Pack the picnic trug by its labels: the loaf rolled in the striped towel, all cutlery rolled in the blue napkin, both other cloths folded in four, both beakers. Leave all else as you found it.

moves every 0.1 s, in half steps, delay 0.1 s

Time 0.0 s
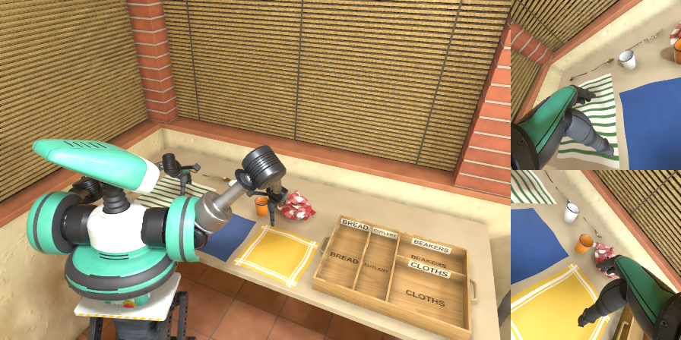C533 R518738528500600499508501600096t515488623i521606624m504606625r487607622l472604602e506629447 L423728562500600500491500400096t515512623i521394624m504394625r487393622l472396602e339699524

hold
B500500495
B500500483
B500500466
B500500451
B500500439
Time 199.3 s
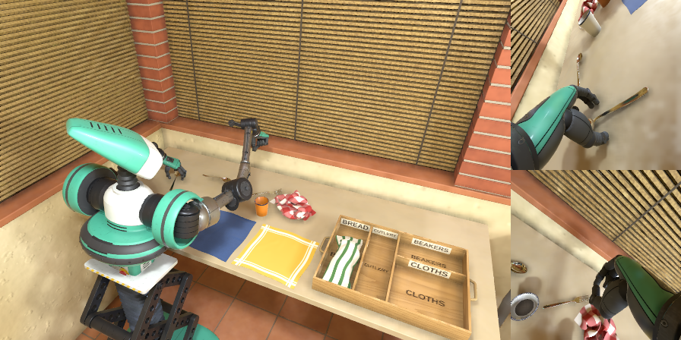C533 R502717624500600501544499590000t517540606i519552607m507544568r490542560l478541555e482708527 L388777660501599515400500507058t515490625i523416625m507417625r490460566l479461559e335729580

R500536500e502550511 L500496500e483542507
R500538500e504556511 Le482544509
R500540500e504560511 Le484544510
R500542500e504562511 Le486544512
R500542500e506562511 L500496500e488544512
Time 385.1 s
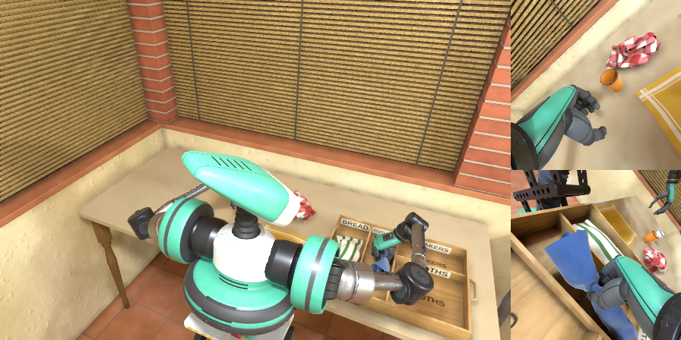C533 R623767489507600499402507516002t517533624i521552626m504549626r487547622l472549609e611708414 L479747559500600500457500410038t515480624i521427625m504426626r488426621l472424609e398717493

R498502500500490500500
R498504500500490498500
R498512500498492498500
R496518501
R493520503500496500500
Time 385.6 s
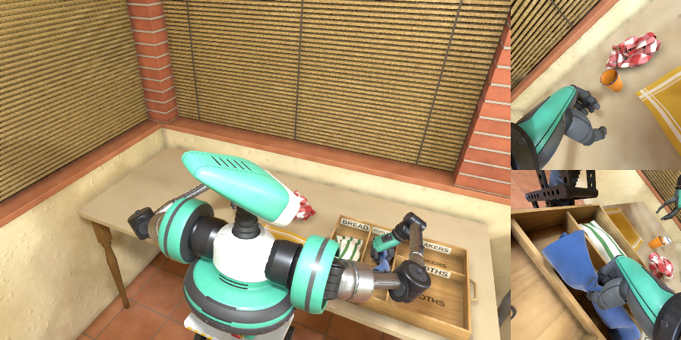C533 R622770489508600499401508508002t517533624i521552626m504549626r487547622l472549609e610709417 L479747559500600500457500410038t515480624i521427625m504426626r488426621l472424609e398717493

R496516501
hold
R500500500
hold
hold
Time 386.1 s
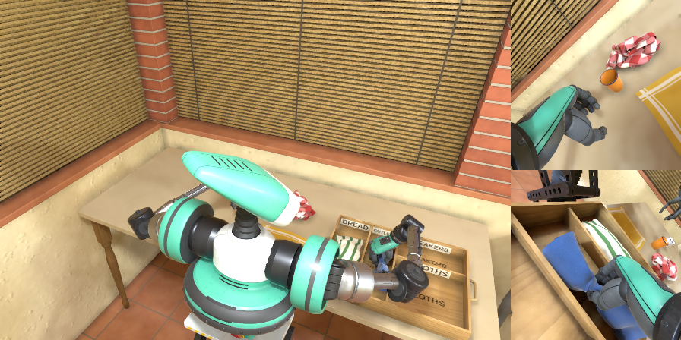C533 R622772490508600500401508507002t517533624i521552626m504549626r487547622l472549609e609710418 L479747559500600500457500410038t515480624i521427625m504426626r488426621l472424609e398717493

hold
hold
hold
hold
hold
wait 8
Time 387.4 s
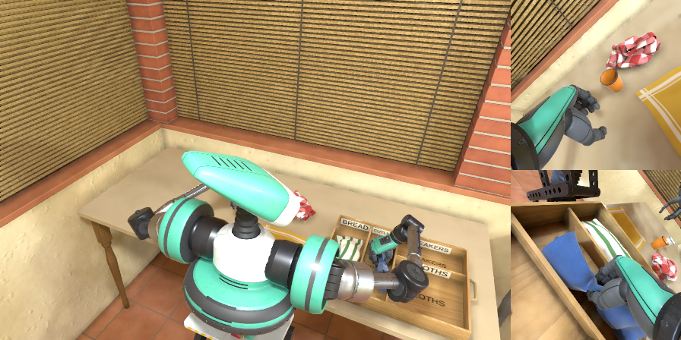C533 R622772490508600500401508507002t517533624i521552626m504549626r487547622l472549609e609710418 L479747559500600500457500410038t515480624i521427625m504426626r488426621l472424609e398717493

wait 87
R496500501500502500500
R493502503500506500500
R493504503500508498500
R493504503500508498500
R491506503500508498500
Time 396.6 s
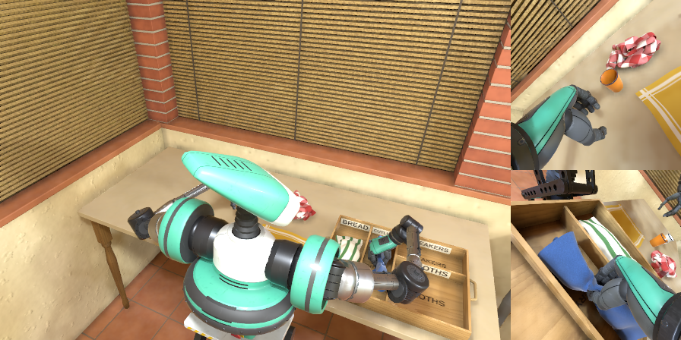C533 R621773490508600499401508511002t517533624i521552626m504549626r487547622l472549609e609711417 L479747559500600500457500410038t515480624i521427625m504426626r488426621l472424609e398717493

R491506503500508498500
R491504503500508498500
R493502503500506498500e505494497
hold
hold
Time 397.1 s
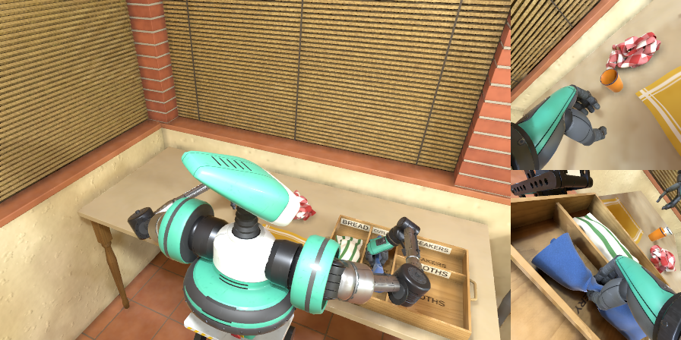C533 R619775491510599499402510518002t517533624i521552626m504549626r487547622l472549609e610710415 L479746559500600500457500410038t515480624i521427625m504426626r488426621l472424609e398717493

hold
hold
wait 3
Rt499514496i500492497m501496497r500501500l500501501
R500498500498502500500t499510498i500498499m500501498r500505500l499505501
R500498500498504500500t498502500i500505500m500509500r500508500l499510501
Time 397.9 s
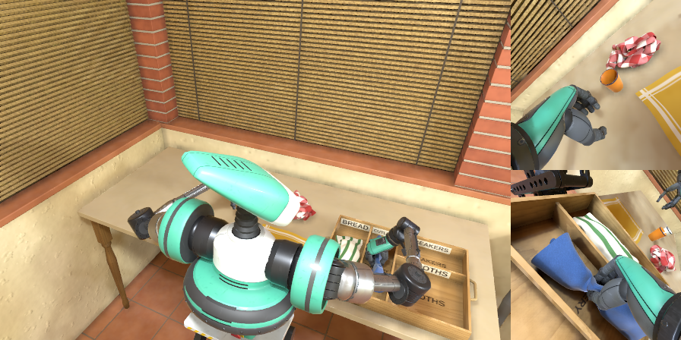C533 R619775491510600499402510518002t517533624i521552626m504549626r487548621l472549609e610710415 L479747559500600500457500410038t515480624i521427625m504426626r488426621l472424609e398717493

Rt498503500m500507499r500508500l500507500
R500496500500504498500t498496500i500510499m500512499r500511500l500512500
R498496500500504498500t499500500i500504499m500506500r500506500l501504499
R496492501500504500500t499494499i500507499m500512500r500507500l501506499
R494490501500504500500t500498500i500501500m500509501r500507500
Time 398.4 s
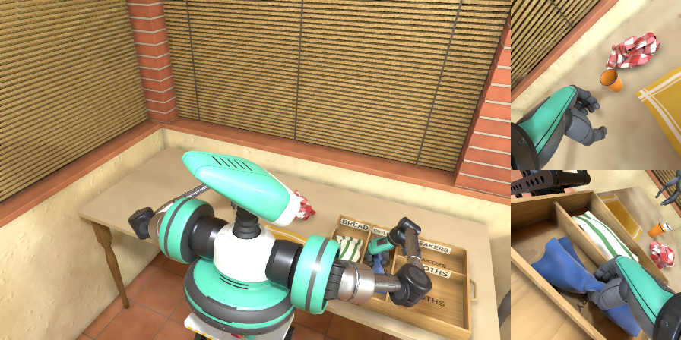C533 R620775490511599497403511521013t515532625i521562625m504559624r487559621l472562610e610710414 L479746559500600500457500410038t515480624i521427625m504426626r488426621l472424609e398717493

R493488503500504500500t500491499i500506500m501515500r500512500l500509500
R493488503502504500500t500495499i500502500m500512501r500505500l500505500
R495486503502504502500t500492499i500507500m500517500r500506500l500508500
R496490501500504502500t500498500i500503500m500512500r500501500l500503500
R498492502t501495501i500507500m500514500r500506500l500507500
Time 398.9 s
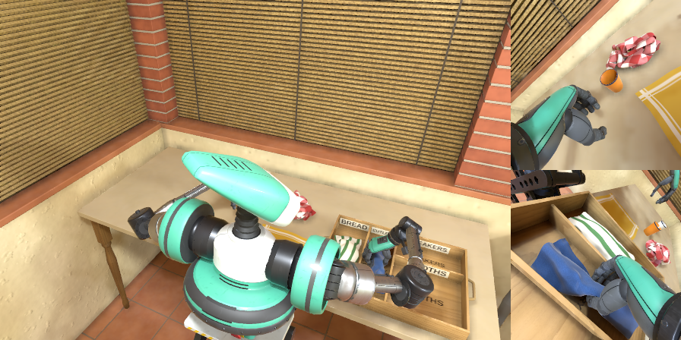C533 R620772490509600497404510526033t514523624i521569625m505572624r487570621l473571609e611710413 L479746559500600500457500410038t515480624i521427625m504426626r488426621l472424609e398717493

R496494501500502500500m500512501
R496494501i500504500m499512501r500504500l500505500
R494496501500502500500t500498500i500502500
R493496503m499508501
Rm499506501
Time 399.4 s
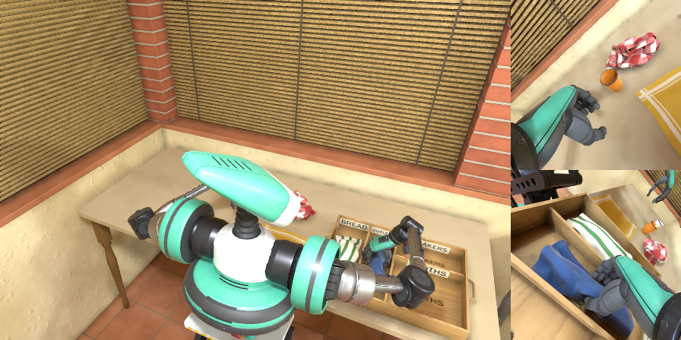C533 R620771490509600497404509528043t515519625i521575625m505579624r487575621l472578609e611709412 L479746559500600500457500410038t515480624i521427625m504426626r488426621l472424609e398717493

Rm499505501
Rm499504501
Rm499503501
hold
R495498503i500501500m499502500r500501500
R500492502502502502500
R502484502501504504500t500498500i500502500m499503500r500502500l500502500
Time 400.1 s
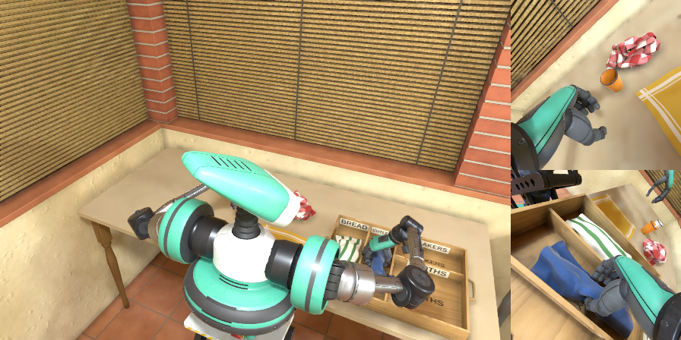C533 R620770490508600498404508528044t515518624i521576625m504579626r487576621l472578609e611709412 L479746559500600500457500410038t515480624i521427625m504426626r488426621l472424609e398717493

R504474501503506507500i500501500
R504464499503506509500t500497500i500502500m500499500r500502500l500503500
R503458496503508509500
R500454498503510509500t500499500m501498500l500501500
R498458500501512506500
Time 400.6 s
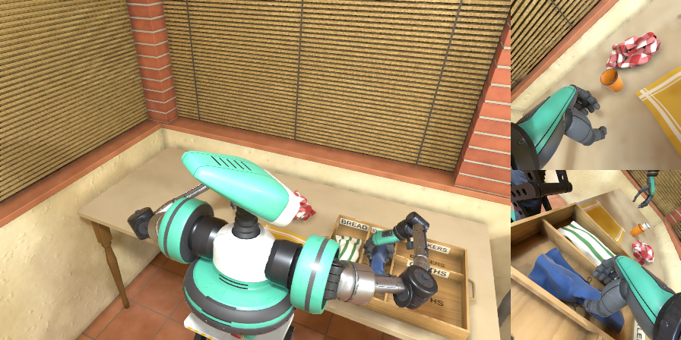C533 R620762490502600499406502534048t515515624i521578625m503580626r487578621l472581609e612708411 L479747559500600500457500410038t515480624i521427625m504426626r488426621l472424609e398717493

R496464501502514502500t500501500l500499500
R494468501500516500500i500499500m500499500
R492470499500518500500i500500501r500499500
R490472498500518500500i500499500m500499500
R490474498500518500500l500499500
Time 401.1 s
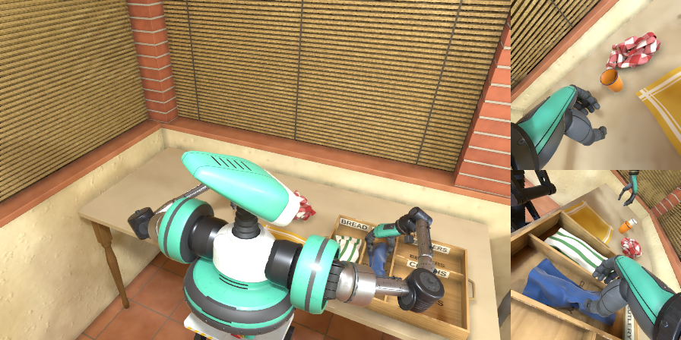C533 R618753491500600500412500548047t515516624i521578626m504578626r487578621l472580609e614704404 L479747559500600500457500410038t515480624i521427625m504426626r488426621l472424609e398717493

R492474501500518502500t500501500m500499500
R492472501500518502500l500499500
R492472501500518500500t500505499i500498500m500498499
R492472501502518500500t500501500i500499500m500499500r500499500l500499500
R492474499502516500500t500504500i500498500m500498500
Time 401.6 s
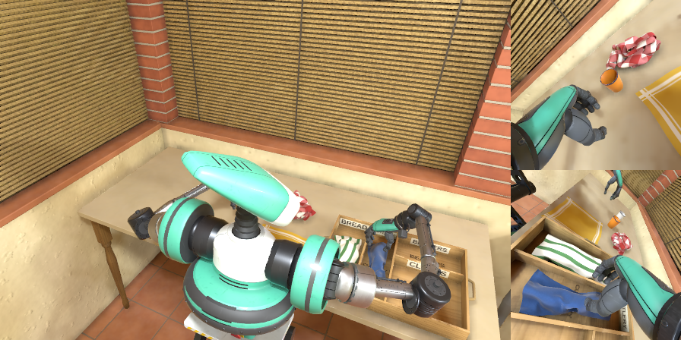C533 R616746491500600500421500561042t515519624i521576625m504576625r487577621l472579609e615702400 L479747559500600500457500410038t515480624i521427625m504426626r488426621l472424609e398717493

R492476499500514500500t500499500i500500501m499500500
R492480499500514500500t500499500i500500501
R494482499500512500500i500501500
R496486499500510500500i500500499
R498490502m501500500
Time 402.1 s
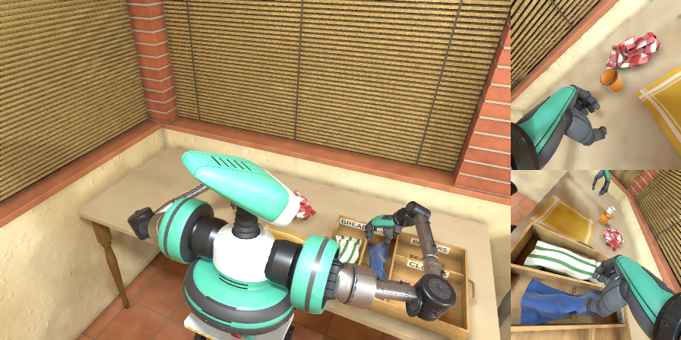C533 R615741491500600500429500570042t515518624i521576626m503576625r487577621l472578609e615699395 L479747559500600500457500410038t515480624i521427625m504426626r488426621l472424609e398717493

R498494500500502502500
R500498500
hold
hold
R488500502500506498500 L503502496
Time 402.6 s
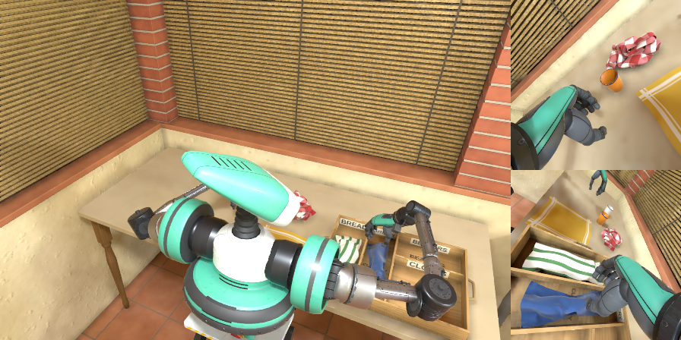C533 R614740491499600500430500571043t515518624i521576625m504576625r487577621l472578609e615699395 L479747559500600500457500410038t515480624i521427625m504426626r488426621l472424609e398717493

R477502506500512498500 L506504491i500499500
R464502509500518500500e501488484 L508508485
R456502511500522502500 L511510481500502500500t500501500
R447502514502526500500 L513510480
R441506513500528500500 L514512478500502500500i500499500m500499500r500499500l500499500
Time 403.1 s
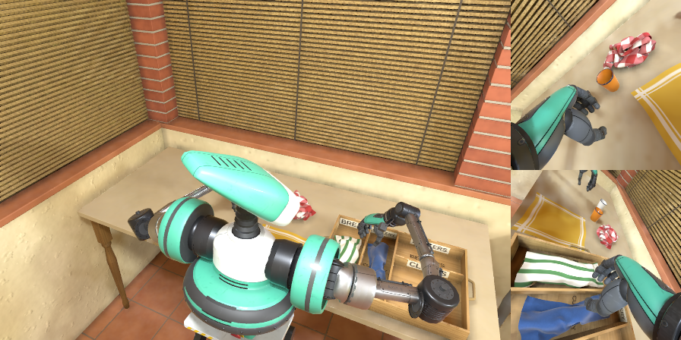C533 R606741493500600500441500581043t515518624i521576625m504576625r487577621l472578609e615697393 L481748556500600500457500410038t515480624i521426626m504426626r488426621l472424609e398717493

R439506515500528500500 L514512478
R441504515502528500500 L514514476500502500500t500501500
R441504515502528500500 L514514478
R441504515500530500500 L514512478500502500500i500499500m500499500r500499500l500499500
R439504517500530500500 L514512478
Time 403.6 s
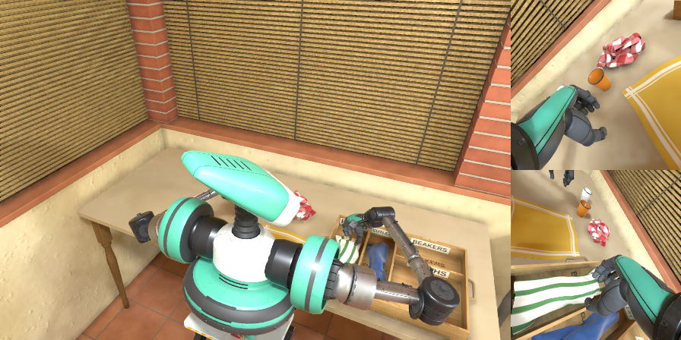C533 R589742497501600500466500594043t515518624i521576625m504576625r487577621l472578609e615698392 L485752549500600500455500411041t515481624i521425626m504425626r488425621l472423609e398720491

R439504517502530500500 L514514476500502500500t500501500r500499500l500499500
R441506515502528500500 L516514476
R441506513500528502500t500499500 L514512478500502500500i500499500m500499500r500499500l500499500
R441508513500530502500 L513514480
R441508513500530500500 L514516478t500501500r500499500
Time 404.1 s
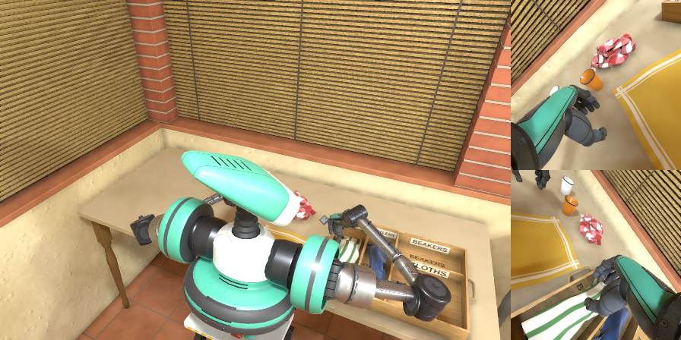C533 R575744500500600500489500599043t515518624i521576625m504576625r487577621l472578609e614703398 L488755544500600500454500411042t515482624i521424626m504424626r488424621l472422609e399722490

R446512512500530500500 L514516478500502500500
R450516508500528500500e487528546 L511516480
R453520505500528500500 L511518481
R455522503500530500500 L511520481
R457524501500530500500 L511520483500502498500
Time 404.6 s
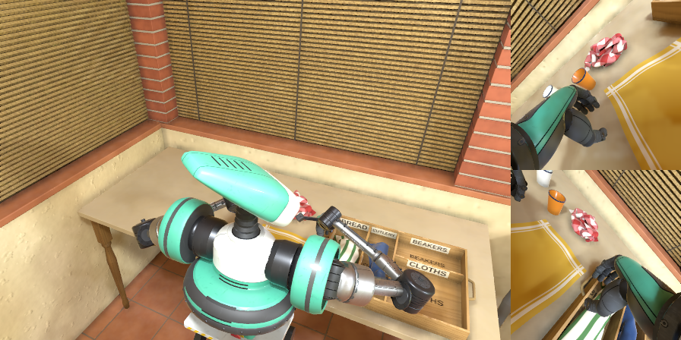C533 R561748502500600500519500598043t515517624i521576625m504576625r487577621l472578609e610713412 L492760538500600500453500412044t514482624i521424626m504424626r488423621l472422609e401726489

R457524501500528500500 L509522481
R457522501500528500500 L509522483
R457526501498528500500 L509524483
R464534500500526500500 L508524485
R469542501500522500500 L508524485500502502500
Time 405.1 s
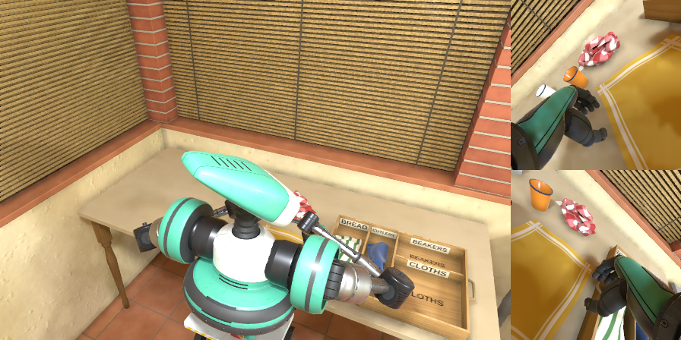C533 R550755503500600500543500590043t515517624i521576625m504576625r487577621l472578609e601722422 L494767534500600500452500412044t514482624i521424626m504424626r488423621l472422609e402728486

R482552499500514500500 L508522485
R490558498498506500500e488516498 L506520485
R496556499e495510493 L506518487
R498552500 L506514491
R500542498 L503512492
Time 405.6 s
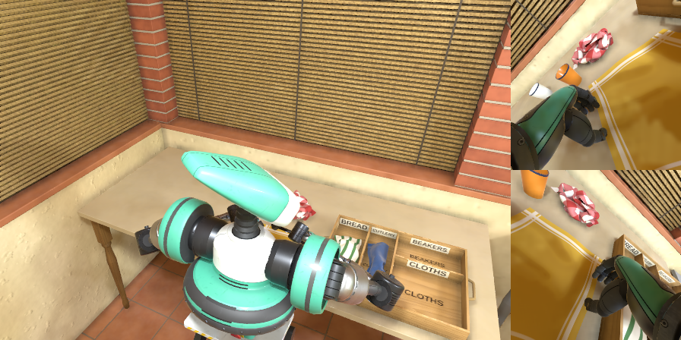C533 R547768503500600499549500587043t515517624i521576625m504576625r487577621l472578609e598726423 L496771531500600500452500412044t514482624i521424626m504424626r488423621l472422609e402730485

R500528498 L503508494
R500514498
hold
hold
hold
R500506500 L500508500
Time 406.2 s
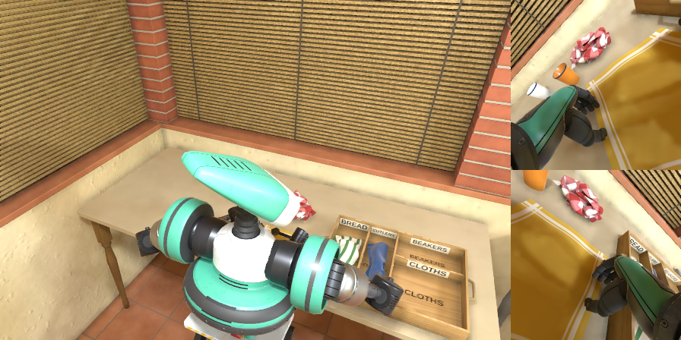C533 R547773502500600499549500587043t515517624i521576625m504576625r487577621l472578609e597728421 L497773530500600500452500412044t514482624i521424626m504424626r488423621l472422609e403731484

R500514498 L502516500500502498500
R501518496500500502500 L502520500
R503514496 L502516502500502500500
R500508498 L502510500
R500504500 L500504500
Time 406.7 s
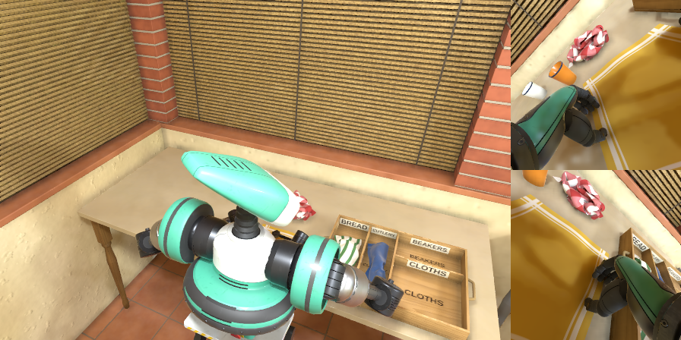C533 R547777502499600499549501587043t515517624i521576625m504576625r487577621l472578609e597729420 L497777530500600500451500413044t514482624i521424626m504424626r488423621l472422609e403732483

hold
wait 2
R500502500 L500502500
R500506500 L500506500
R498508500 L500508500
R500508500 L500510500
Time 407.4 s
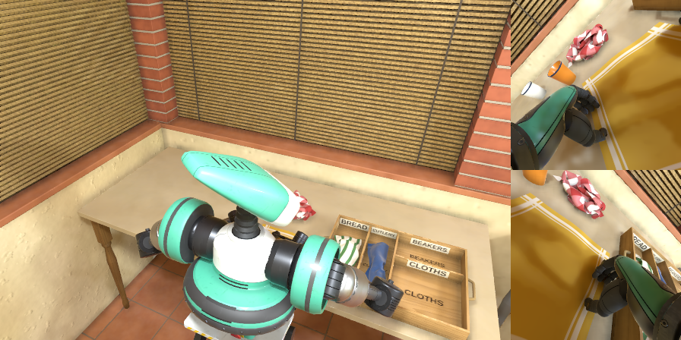C533 R547778502499600499549501587043t515517624i521576625m504576625r487577621l472578609e597729420 L497778530500600500451500413043t514483624i521424626m504424625r488423621l472422609e403732483

R500510498 L500512498498500500500t501500500m500499500
R500510498498500500500 L500510498
R500508500i500501501 Li500499500
Rt500502501i500498501m500498501r500498500l500496500 Lt501498500i500503500m500502500r500503500l500503500
Rt500504500i500496500m500496500r500495500l500494500 Lt501495500i500505500m500504500r500505500l500505500
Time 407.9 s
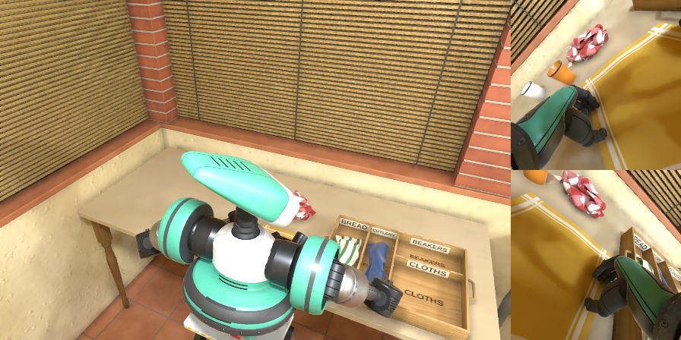C533 R547778502500600500549501587043t515518624i521576625m504576625r487577621l472578609e597729420 L497778530501600500451501413044t514483624i521424625m504424625r488423621l472422609e403732483

Rt500505500i500495500m500496500l500494500 Ll500505500
Rt500505500i500494500m500495500r500496500l500494500 Li500505500m500504500r500505500l500505500
Rt500505500i500495500m500496500r500496500l500495500 L498508500t501496500i500505500m500504500r500505500l500505500
Rt500505500i500494500m500496500r500496500l500495500 Lt501496500i500505500m500504500r500505500l500505500
R500508498t500505500i500494500m500495500r500496500l500495500 Lt500496500i500505500m500504500r500505500l501505500
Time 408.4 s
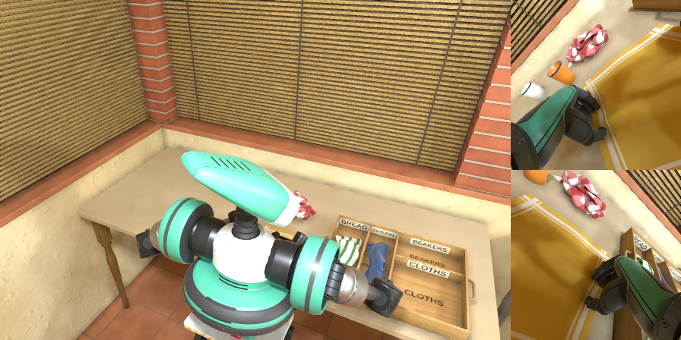C533 R547778502499600500549500587034t514521625i521570626m504570625r487570621l472569609e597730420 L497778530501600500451501413034t515479624i521430625m504430625r488431621l472430609e403732483

Rt501505500i500494500r500496500l501495500 Lt500496500i500505500m500504500r500505500l501505500
R502508498t501506500i500494500m500496500r500496500l501495500 L500510500t500496500i500506500m500504500r500505500l500505500
Rt500506500i500494500m500495500r500496500l500495500 Lt500495500i500506500m500504500r500505500l500505500
Rt500506500i500494500r500496500l500495500 L498510498i500506500m500504500r500505500l500505500
Rt500506499i500494499m500495500r500496500l500495500 Lt501495500i500506500m500504500r500505500l500505500
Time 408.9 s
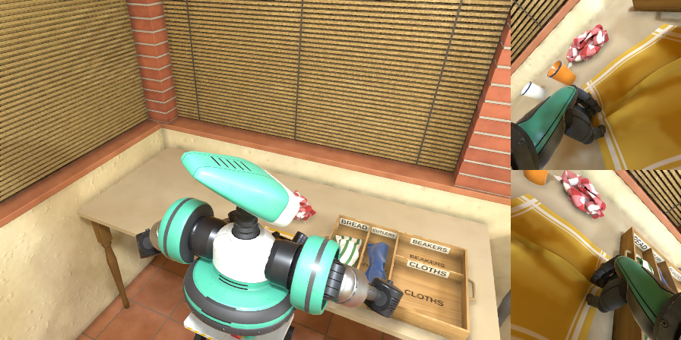C533 R547778502499600500549501587020t515528625i521562626m504563625r487563621l472561609e597729420 L497778530501600500451501413024t514475624i521436626m504436625r488439622l472438609e403732483

Rt500506499i500493499m500495500r500496500l500495500 Lt501495500i500507499m500504500r500505500l500505500
Rt500506500i500494500m500495500r500496500l500495500 Lt500495500i500507499m500504500r500505500l500505500
Rm500496500r500496500l500495500 Lt500495500i500501499m500504500r500505500l500505500
Rt500505500i500495500m500496500r500496500l500495500 L498508500t500495500m500504500r500505500l500505500
Rt500507499i500494499m500495500r500496500l500495500 Lt500495500m500504500r500505500l500505500
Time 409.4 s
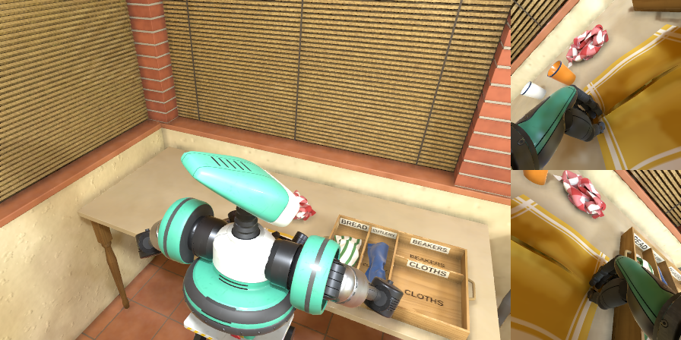C533 R547778502499600499549501587007t515533625i521555626m504556625r487557621l472553609e597729420 L497778530501600500451501413012t515469624i521442625m504442625r487447622l472446609e403732483

Rt500507499i500493499m500495500r500496500 Lt500495500m500504500r500505500l500505500
Rt500503499i500493498m500495500r500496500 L500510500t500495500i500498500m500504500r500504500
Rm500495499r500495500 Lt500495500m500504500
R500508500i499498499m500494499r500495500 L500508500t500498500m500504501
Rt501508498i499497499m500499499r500495500 Lt501500500i500498501m500504501
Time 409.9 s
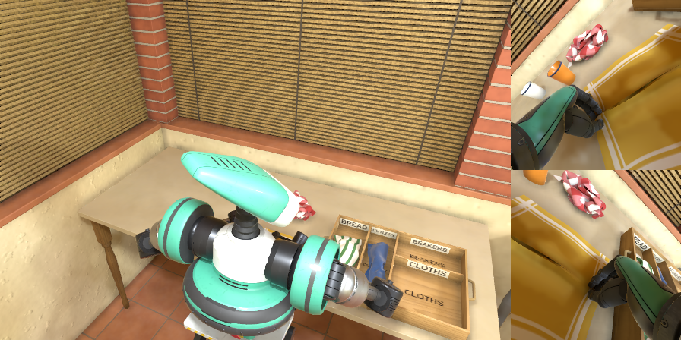C533 R547778502499600499549501587002t515534625i522551626m504551626r487552621l472549609e597729420 L497778530501600500451500413006t515464625i521440625m504447625r487453622l472451609e403732483

Rt501512497i499495498m500499499 Lt501497499i500499500m500500499r500495500l500497500
Lt501491498i500502500m500500499l501495500
R502508498 Lt501489497i500504499m500501499r500496500
hold
hold
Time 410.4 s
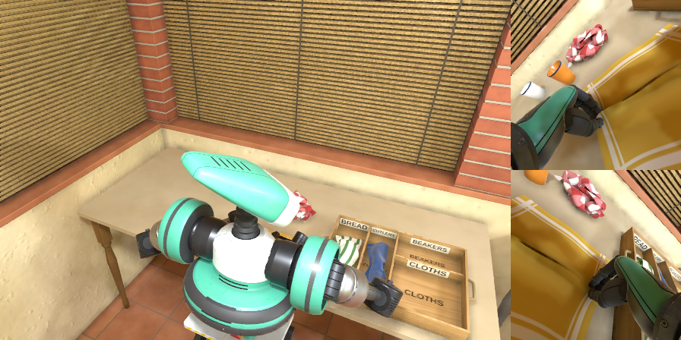C533 R547778502499600499549501587001t514535625i521551626m504551625r487547621l472549609e597729420 L497778530501600500451500413001t516460624i521440625m504448625r487448622l473447609e403732483

hold
R502502500 L498502500
R502494500 L498496500
R502486500 L500486500
R502478500 L500474500
R500470500 L500468500500498500500
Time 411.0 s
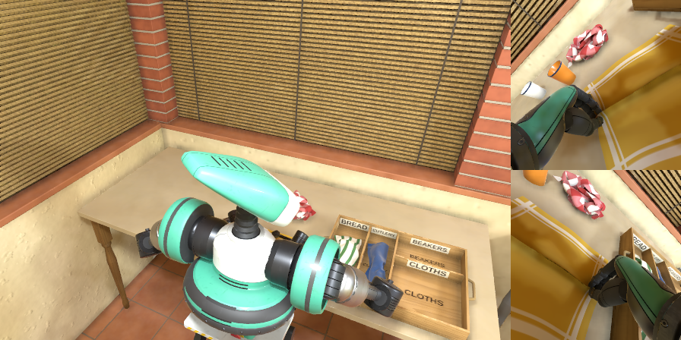C533 R547776502499600499549501587000t514538624i521551626m504551625r487547621l472549609e597729420 L497777530500600500451500413000t516459624i521441625m504447625r487448622l473446609e403732483

R500466500502498498500 L498466500
R500464502 L498466500500498502500
R500464502 L498466500
R500466502500498500500 L498466498
R500466502 L496466499500498500500
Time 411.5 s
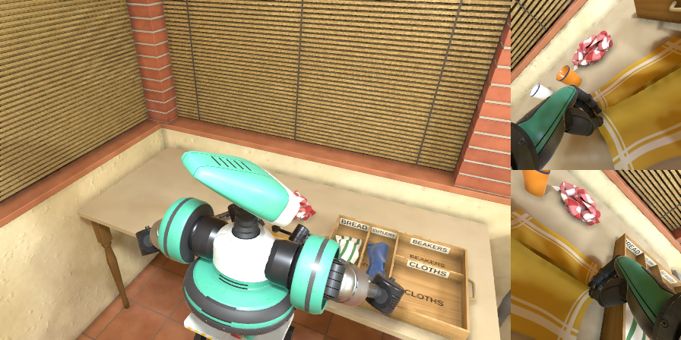C533 R547768502500600500548500588000t514538624i521551626m504551625r487547621l472549609e598727421 L497768530500600500452500412000t516459624i521441625m504447625r487448622l473446609e403731485

R497466504500498500500 L496466497
R497466504498498500500 L496466499500498500500
R499466504498498500500e508484513 L498464500500498500500
R499466504500498500500 L498466500
R500466502500498500500 L496466499500498500500
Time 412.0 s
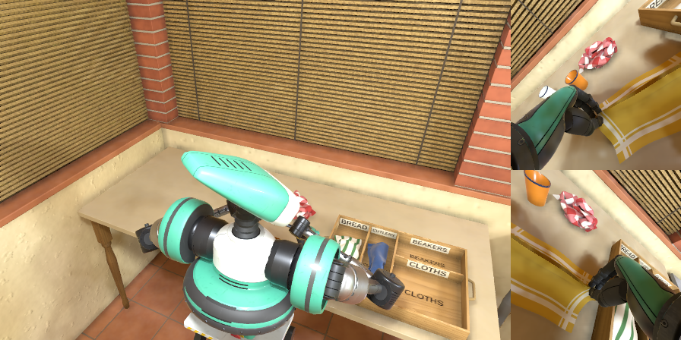C533 R547759503500600499547500588000t514538624i521551626m504551625r487547621l472549609e598725424 L496759530500600500453500412000t516459624i521441625m504447625r487448622l473446609e403729487

R498466502500496500500 L496466497500496500500
R498468502 L496468499
R499470504500498500500 L498472498
R498474502 L498474500
R498478502 L498476500500498500500
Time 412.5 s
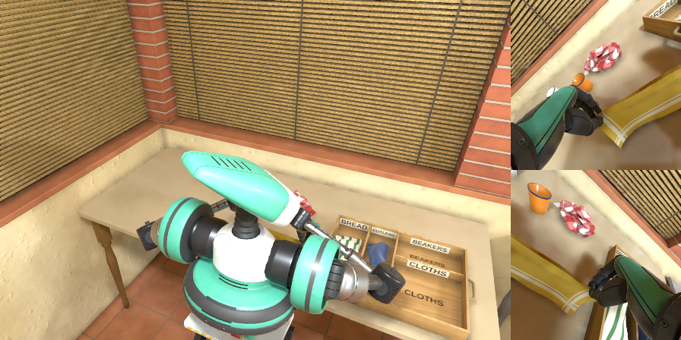C533 R547751504500600500545500589000t514538624i521551626m504551625r487547621l472549609e599722427 L495751529500600500455500411000t516459624i521441625m504447625r487448622l473446609e404728490

R500482502500498500500 L498482500
R500488502 L498488500
R500494500 L500494500
hold
hold
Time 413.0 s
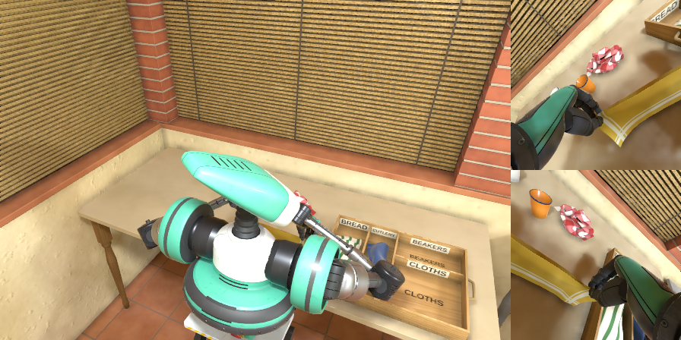C533 R547747504500600500544500590000t514538624i521551626m504551625r487547621l472549609e599721429 L495746530500600500456500410000t516459624i521441625m504447625r487448622l473446609e405727491

hold
hold
hold
hold
hold
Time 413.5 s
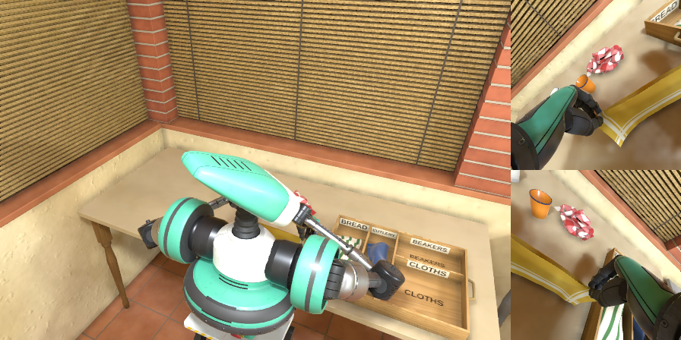C533 R547747504500600500544500590000t514538624i521551626m504551625r487547621l472549609e599721429 L495747530500600500456500410000t516459624i521441625m504447625r487448622l473446609e405727491

hold
hold
hold
hold
hold
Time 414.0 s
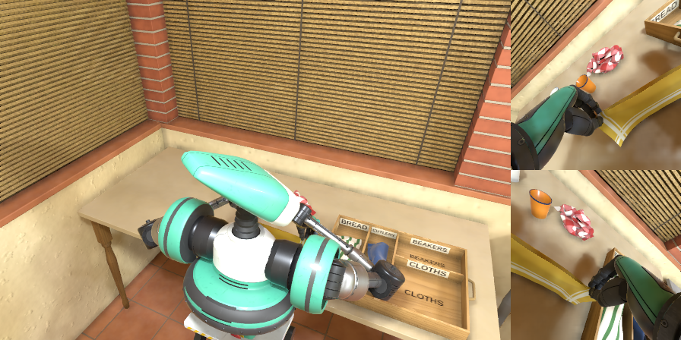C533 R547747504500600500544500590000t514538624i521551626m504551625r487547621l472549609e599721429 L495747530500600500456500410000t516459624i521441625m504447625r487448622l473446609e405727491

hold
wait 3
R496498497498500502500 L496498497498500502500
R495498495495500503500 L495498495495500503500
R491496494493500503500 L491496494493500503500
R489496492493500505500 L489496492491500503500
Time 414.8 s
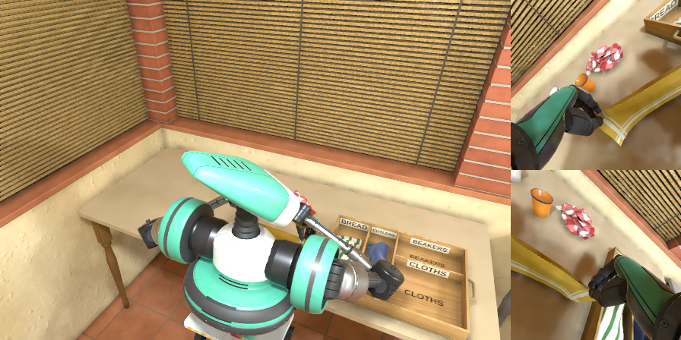C533 R546746504499600497544503590000t514538624i521551626m504551625r487547621l472549609e599721429 L494746529499600498456497410000t516459624i521441625m504447625r487448622l473446609e405727491

R485494492491500505500 L485494490489500504500
R483494489489500506500 L485494490489500506500
R483494489489500506500 L485494490489500506500
R485496490489500506500 L485496490489500506500
R487496494489500506500 L487496492489500506500
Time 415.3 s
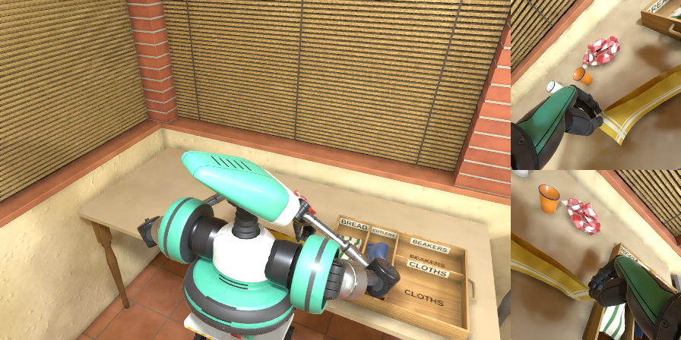C533 R542745501494599489543513589000t514538624i521551626m504551625r487547621l472549609e597722432 L490745526494599488456487411000t516459624i521441625m504447625r487448622l473446609e405726492

R488496496489500504500 L489496494489500504500
R492500501491500505500 L494500501491500505500
R497504508493500503500 L497504508493500503500
R506510515495500503500 L504508515495500503500
R509512522 L509512522
